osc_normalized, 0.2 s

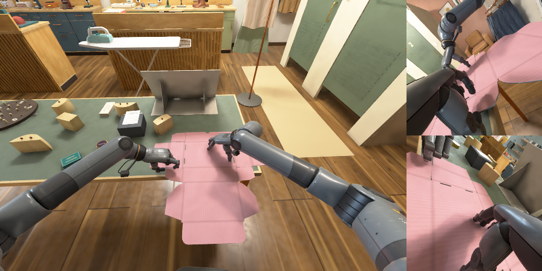R 611 -52 16, 0 3 -100, 59 81 2, 96, tips 17 -11 122, 29 106 123, 6 108 124, -18 107 121. L 507 171 24, 8 -27 -96, -23 93 -28, 21, tips 19 -22 107, 27 -75 109, 6 -44 75, -13 -40 67. Base. Head 3 46. Camera 125 3 626, 70 3 -71, 5 -100 0

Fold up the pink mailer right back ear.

[0.000, 0.000, 0.000, 0.000, 0.000, 0.000, -1.00, 0.000, 0.000, 0.000, 0.000, 0.000, 0.000, 0.000, 0.000, 0.000, 0.000, 0.000, 0.000, 0.004, -0.061, -0.054, -0.081, -0.013, -0.002, 0.49, -0.008, 0.022, 0.009, 0.000, 0.000, 0.000, 0.000, 0.000, 0.000, 0.000, 0.000, 0.000, 0.000, 0.000, 0.000, 0.000, 0.000]
